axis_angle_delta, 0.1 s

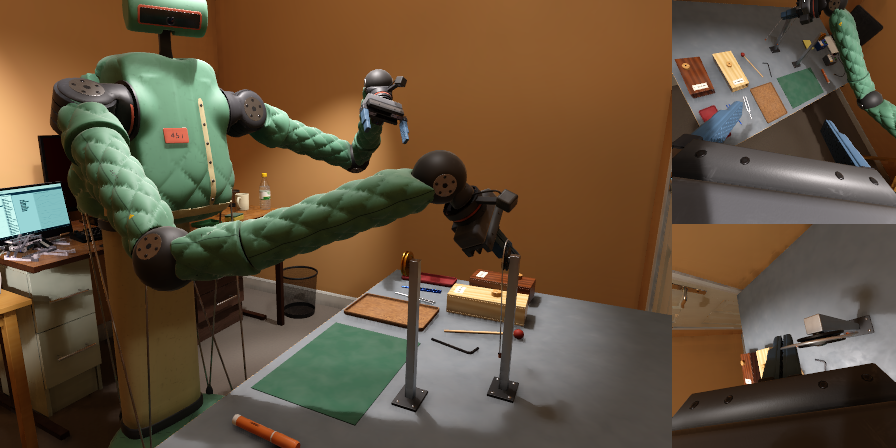R 1032 72 230, 43 56 -71, 15 -82 -56, 1. L 578 349 435, 52 -53 -67, -50 -82 27, 110. Camera 1287 -720 467, -62 75 -22, 77 64 0

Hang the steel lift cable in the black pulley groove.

right position: 0.0 0.0 0.0; gripper: 0.4
left position: 0.0 0.0 0.0; rotation: 0.54 -0.84 0.03 0.1
